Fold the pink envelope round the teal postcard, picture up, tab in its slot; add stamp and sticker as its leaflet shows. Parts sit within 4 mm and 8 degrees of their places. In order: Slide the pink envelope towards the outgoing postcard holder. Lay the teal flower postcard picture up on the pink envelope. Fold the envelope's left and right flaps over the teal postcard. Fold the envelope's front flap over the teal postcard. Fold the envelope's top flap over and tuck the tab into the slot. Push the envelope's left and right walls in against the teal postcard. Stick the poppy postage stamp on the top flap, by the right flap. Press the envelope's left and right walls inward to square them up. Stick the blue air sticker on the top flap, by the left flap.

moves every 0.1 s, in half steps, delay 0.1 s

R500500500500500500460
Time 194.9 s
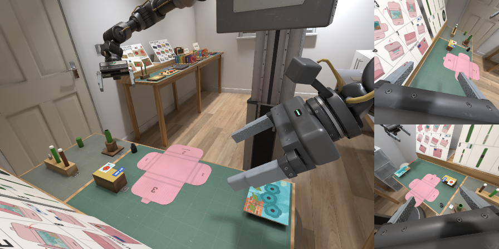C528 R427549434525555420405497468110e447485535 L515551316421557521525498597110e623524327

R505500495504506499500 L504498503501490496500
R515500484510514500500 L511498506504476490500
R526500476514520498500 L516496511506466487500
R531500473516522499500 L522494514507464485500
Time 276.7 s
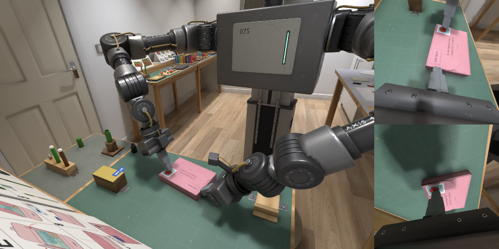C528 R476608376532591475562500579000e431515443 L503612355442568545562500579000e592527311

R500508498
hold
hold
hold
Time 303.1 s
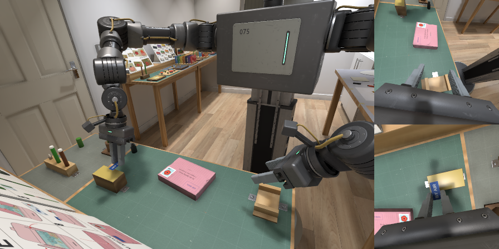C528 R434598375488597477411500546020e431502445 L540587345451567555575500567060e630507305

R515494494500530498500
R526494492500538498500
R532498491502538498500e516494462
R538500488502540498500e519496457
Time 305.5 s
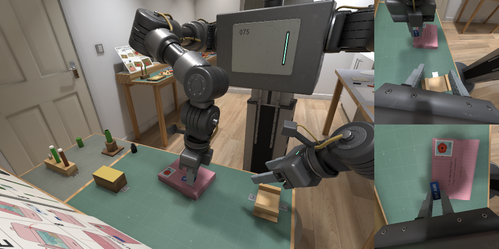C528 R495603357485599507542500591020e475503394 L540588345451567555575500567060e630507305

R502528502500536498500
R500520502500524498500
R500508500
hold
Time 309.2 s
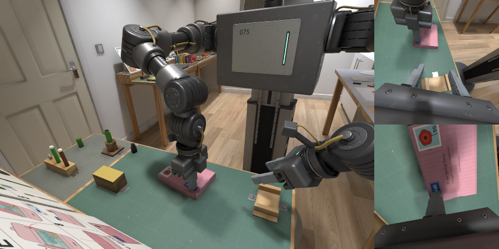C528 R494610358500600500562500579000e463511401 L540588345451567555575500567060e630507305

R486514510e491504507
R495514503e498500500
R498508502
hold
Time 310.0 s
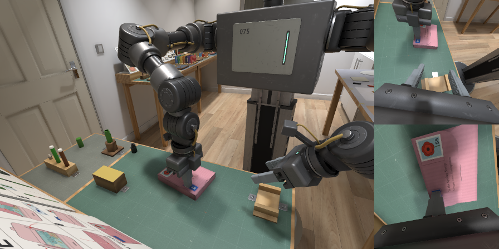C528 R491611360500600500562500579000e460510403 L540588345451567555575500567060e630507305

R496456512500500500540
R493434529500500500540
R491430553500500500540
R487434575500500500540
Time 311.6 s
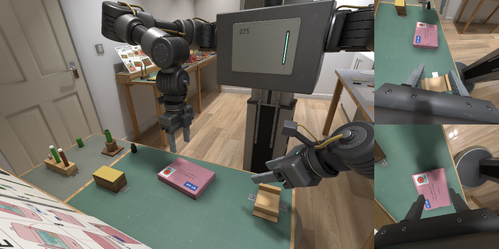C528 R487589383500600500562500579060e446493420 L540588345451567555575500567060e630507305

hold
hold
hold
hold
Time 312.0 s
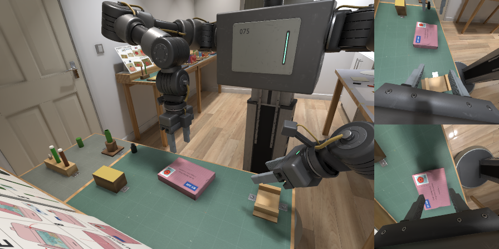C528 R487589383500600500562500579060e446493420 L540588345451567555575500567060e630507305

done
